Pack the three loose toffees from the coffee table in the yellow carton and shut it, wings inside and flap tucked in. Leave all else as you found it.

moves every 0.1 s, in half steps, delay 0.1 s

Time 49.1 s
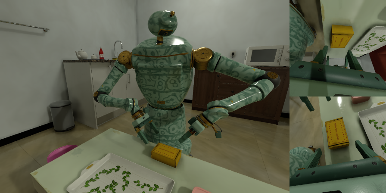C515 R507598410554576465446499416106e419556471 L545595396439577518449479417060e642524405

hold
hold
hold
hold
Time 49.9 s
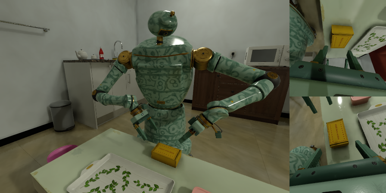C515 R507597410554577465447500415106e418556471 L545595396439577518449479417060e642524405

hold
hold
hold
hold
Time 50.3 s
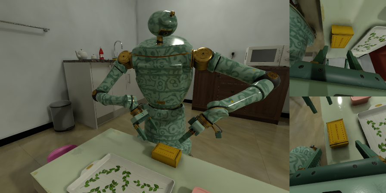C515 R507597410554577465447500415106e418556471 L545595396439577518449479417060e642524405

done
